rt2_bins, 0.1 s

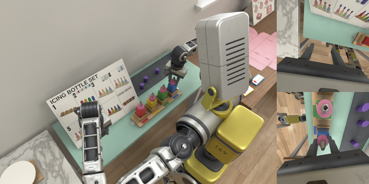R 333 -154 119, 0 0 -100, 97 23 0, 34. L 320 370 193, 1 0 -100, -5 -100 0, 57. Base. Camera -37 497 947, 43 -43 -79, -70 -71 0

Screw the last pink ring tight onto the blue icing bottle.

0 128 128 127 128 128 132 153 128 128 128 128 128 128 122 128 128 128
